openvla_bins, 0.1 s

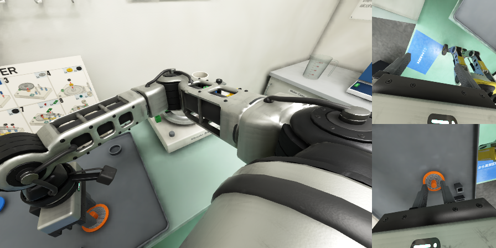R -223 205 337, 0 75 66, 46 59 -66, 32. L -428 358 -64, 0 74 67, 68 -49 55, 110. Base. Head -47 42. Camera 420, 0 -74 -67

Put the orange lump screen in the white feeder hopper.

128 130 130 128 128 128 74 128 128 128 128 128 128 255 128 128 128 128 128
